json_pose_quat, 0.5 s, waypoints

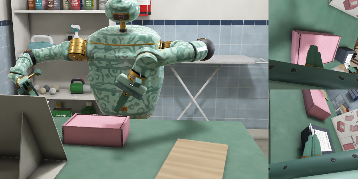R 429 -319 97, 51 74 -44, 65 0 76, 0. L 611 89 139, 15 -49 -86, -3 -87 49, 0. Base. Camera 1764 374 500, -95 -18 -24, -19 98 0
{"right": {"position": [0.429, -0.319, 0.097], "rotation": [0.009, 0.470, 0.705, 0.531], "gripper": 0.000}, "left": {"position": [0.611, 0.089, 0.139], "rotation": [0.253, 0.964, 0.003, 0.077], "gripper": 0.000}, "base": [0.000, 0.000, 0.000]}

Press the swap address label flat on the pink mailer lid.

{"right": {"position": [0.406, -0.318, 0.136], "rotation": [0.004, 0.470, 0.705, 0.531]}, "left": {"position": [0.610, 0.089, 0.139], "rotation": [0.258, 0.963, 0.004, 0.078]}, "base": [0.000, -0.001, 0.000]}
